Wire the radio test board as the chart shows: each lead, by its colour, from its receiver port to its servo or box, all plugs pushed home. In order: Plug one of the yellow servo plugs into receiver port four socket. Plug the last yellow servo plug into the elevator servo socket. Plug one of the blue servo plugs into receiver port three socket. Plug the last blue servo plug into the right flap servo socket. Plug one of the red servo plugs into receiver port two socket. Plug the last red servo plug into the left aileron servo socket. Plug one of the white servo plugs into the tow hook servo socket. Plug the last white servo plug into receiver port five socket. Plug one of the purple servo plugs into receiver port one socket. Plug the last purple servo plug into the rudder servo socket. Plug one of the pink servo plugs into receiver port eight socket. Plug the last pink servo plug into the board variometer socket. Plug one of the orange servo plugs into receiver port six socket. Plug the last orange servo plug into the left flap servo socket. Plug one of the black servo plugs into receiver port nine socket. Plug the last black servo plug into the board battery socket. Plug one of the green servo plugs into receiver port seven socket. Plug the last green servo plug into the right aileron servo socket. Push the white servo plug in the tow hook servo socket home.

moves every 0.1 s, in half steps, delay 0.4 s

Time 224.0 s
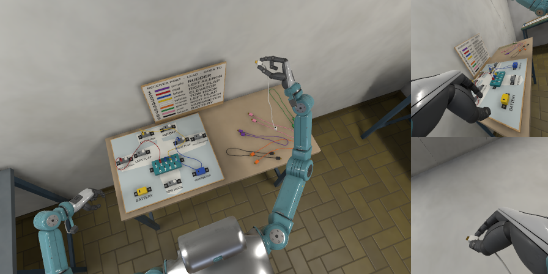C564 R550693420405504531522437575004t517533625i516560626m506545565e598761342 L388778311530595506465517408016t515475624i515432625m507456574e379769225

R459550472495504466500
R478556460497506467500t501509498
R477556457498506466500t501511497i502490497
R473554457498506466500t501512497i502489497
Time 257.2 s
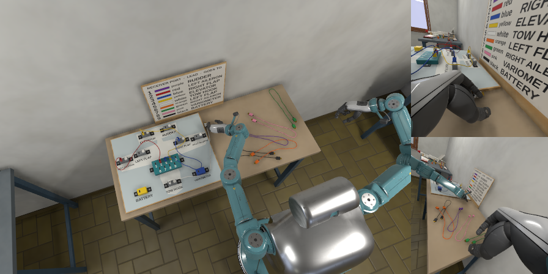C564 R667778408472595486415482550015t515526624i515568625m506544574e726770347 L511830434477564573595500530016t515475624i515432625m507456574e527792336

L500500462506502501500e464528471
L498498477e478518482
L500500493502500501500
L502500501
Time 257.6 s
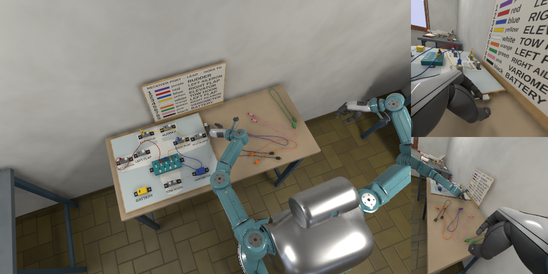C564 R667778408472595486415482550015t515526624i515568625m506544574e726770347 L510829425477559577596500528016t515475624i515432625m507456574e515795330

hold
hold
hold
L498490485484498495500
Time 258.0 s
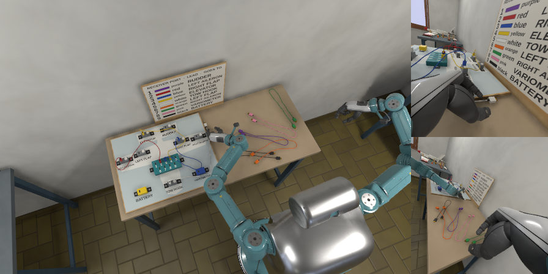C564 R667778408472595486415482550015t515526624i515568625m506544574e726770347 L510829421478557579596500527016t515475624i515432625m507456574e512798328

L497478467470496491500
L497472460464496489500
L497476460465496488500
L496492457476498492500
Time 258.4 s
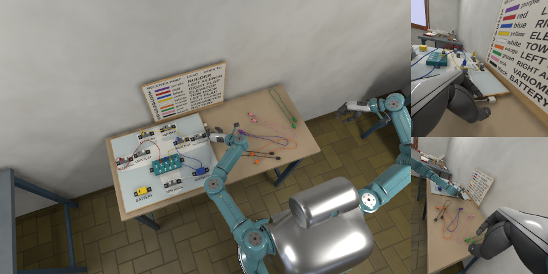C564 R667778408472595486415483550015t515526624i515568625m506544574e726770347 L510829420478561576596500528016t515475624i515432625m507456574e512797328

L496508453e470502477
L494518449e465510469
L495520452e469514471
L498522468
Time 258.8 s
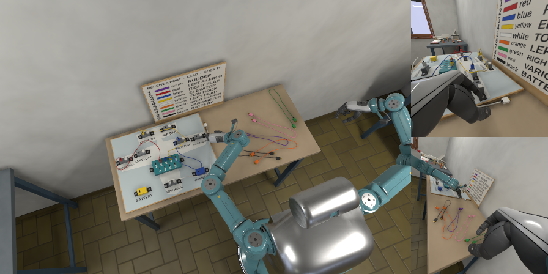C564 R667778408472595486415482550015t515526624i515568625m506544574e726770347 L509825412481577561595500530016t515475624i515432625m507456574e509793328

L500522488
L501520498
L503520499
L506512501
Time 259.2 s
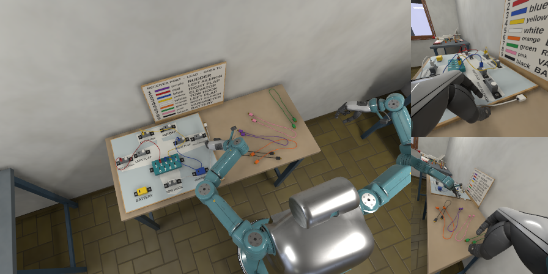C564 R667778408472595486415483550015t515526624i515568625m506544574e726770347 L508829401481578560595500530016t515475624i515432625m507456574e502796321

L510504506
L515504510
L518502509i500501500
L516502508
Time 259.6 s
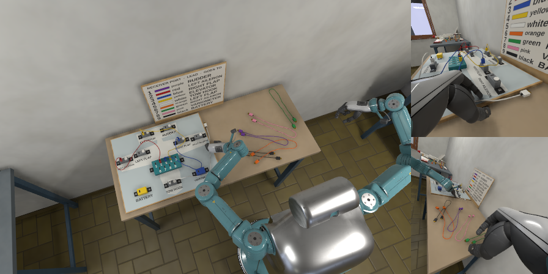C564 R667778408472595486415482550015t515526624i515568625m506544574e726770347 L509832401481578560595500530016t515475624i515432625m507456574e502797321

L516504508i500502500
L515504510
L514506511
L514508511i500503500
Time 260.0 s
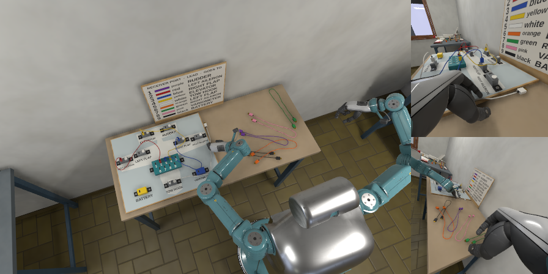C564 R667778408472595486415483550015t515526624i515568625m506544574e726770347 L512832402480578559595501530016t515475624i515431625m507456574e505798323

L510506511i500501500
L505506515
L498508518i500499500
L495508520
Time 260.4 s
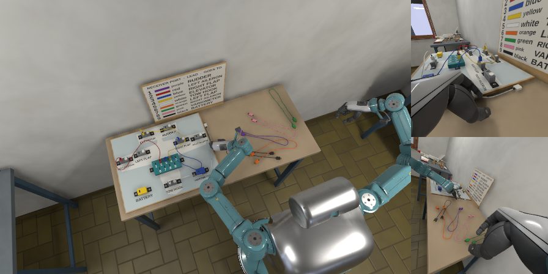C564 R667778408472595486415483550015t515526624i515568625m506544574e726770347 L515833404481578559595501530015t515475624i515433626m507456574e508798325

L494506525e513490510
L491502530
L488502535
L486502538
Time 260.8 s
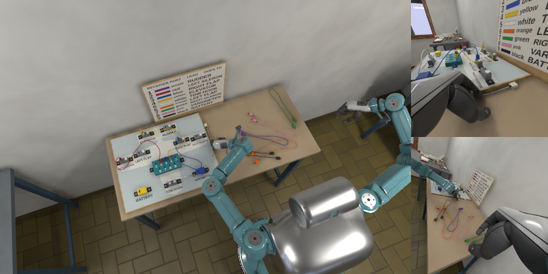C564 R667778408472595486415483550015t515526624i515568625m506544574e726770347 L515835408481578559595500530016t515475624i515432626m507456574e510798327

L486500538
L486500538
L486502538t499500501
L486502538
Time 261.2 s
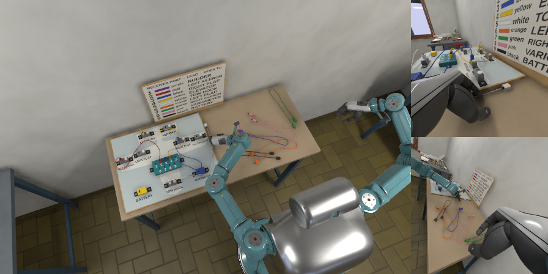C564 R667778408472595486415482550015t515526624i515568625m506544574e726770347 L513835415481578559595500530015t516475624i515432626m507456574e515796330

L487500536
L495502527
L507502516t499500500
L511502509
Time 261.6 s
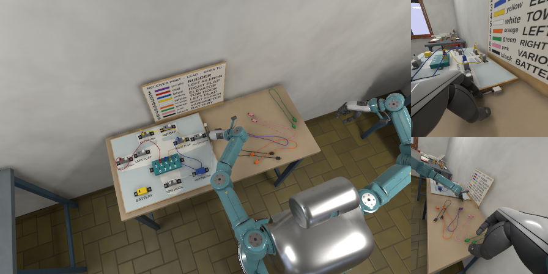C564 R667778408472595486415482550015t515526624i515568625m506544574e726770347 L510835423481578559595500530015t516474624i515432626m507456574e522794334

L513502510
L513502510
L511500509t499502500
L505496503
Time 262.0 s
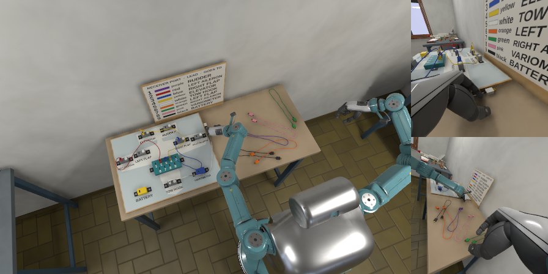C564 R667778408472595486415482550015t515526624i515568625m506544574e726770347 L510835428481578559595500530014t516473625i515432626m507456574e528792336

L500492500t499503500
L495488497
L496488495t500500499
L495486492t500499500
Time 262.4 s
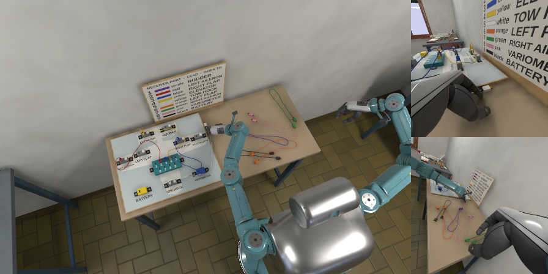C564 R667778408472595486415482550015t515526624i515568625m506544574e726770347 L512835429481578559595500530015t515474624i515432626m507456574e531792338

L496484491
L497482489
L497484489502498501500
L500490488510494504500e481500493
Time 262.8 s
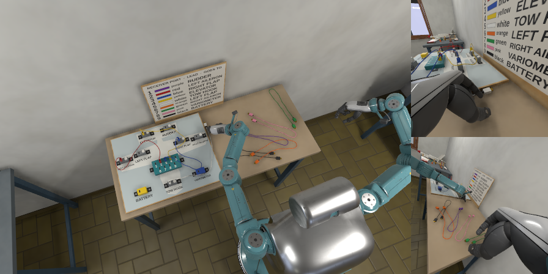C564 R667778408472595486415482550015t515526624i515568625m506544574e726770347 L512832428481578559595500530016t515475624i515432626m507456574e528791337

L504500486519488507500
L507504485522486509500
L507504485522486509500
L506502487524486510500
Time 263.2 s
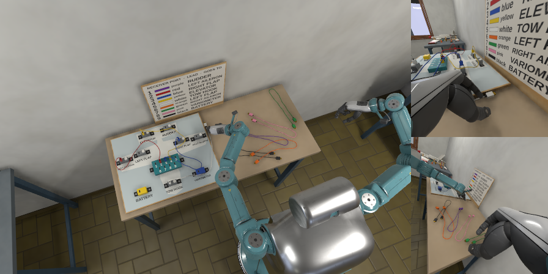C564 R667778408472595486415482550015t515526624i515568625m506544574e726770347 L511829426479576561595500532015t515474624i515432626m507456574e524791336

L506504487522486509500
L504502493513490506500
hold
L500500500
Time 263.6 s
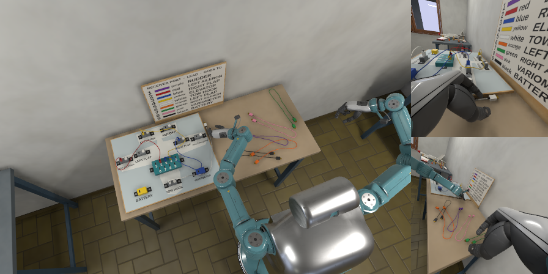C564 R667778408472595486415482550015t515526624i515568625m506544574e726770347 L512829423467563571591500542015t515474624i515432626m507456574e523795334

hold
hold
L496490500491512504500t500505500i500495500
L492480497482524506500t500507500i500493500
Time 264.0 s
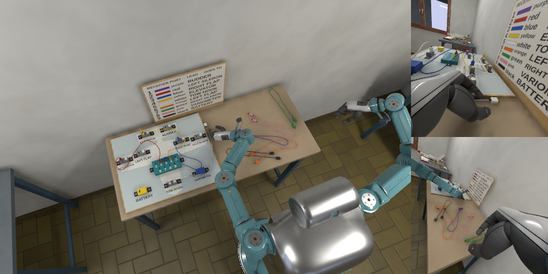C564 R667778408472595486415482550015t515526624i515568625m506544574e726770347 L512829422463557573589500546015t515474624i515432626m507456574e524797334

L490480496480530506500
L490484496480530506500e452478482
L490486496480530506500
L488486497480530506500
L488490497478528505500
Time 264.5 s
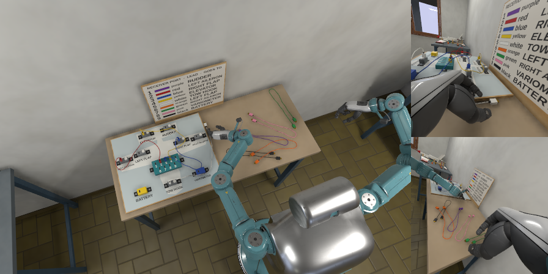C564 R666778408472595486415482550015t515526624i515568625m506544574e726770347 L511826422471564571594507532024t515480625i515426626m507456574e517795332

L488490497478528505500
L488490497480530506500
L486490496480530506500
L486492496480528506500
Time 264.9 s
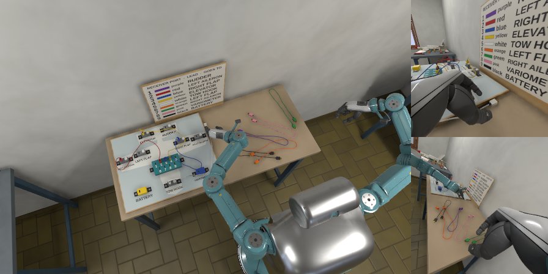C564 R667778408472595486415482550015t515526624i515568625m506544574e726770347 L509824421482573566598515510025t515481624i515425626m507456574e509790328

L488492497480528506500
L486492496481530504500e473474483
L486492496479530503500
L486494496478528505500
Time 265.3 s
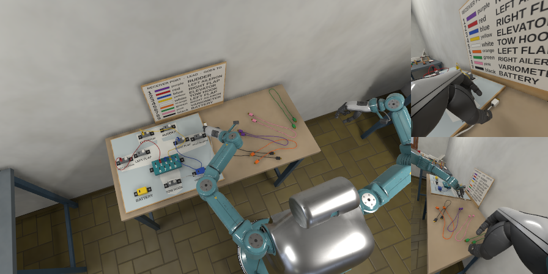C564 R667778408472595486415482550015t515526624i515568625m506544574e726770347 L507822420492582556597520485025t515481624i515425626m507456574e502787324

L486494496480528506500
L486492496480530506500
L486492496480530506500
L485492498480530506500
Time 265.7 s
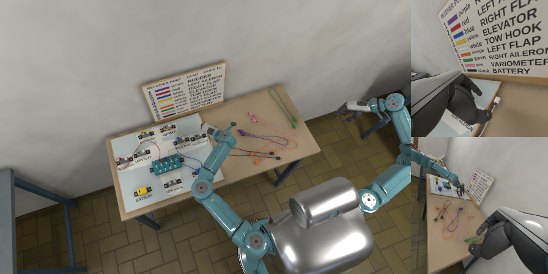C564 R667778408472595486415482550015t515526624i515568625m506544574e726770347 L504821418499590544590519462025t515481624i515425626m507456574e497782321

L485494498480528506500
L486494496480528506500
L484492495480530506500
L484492495478530505500
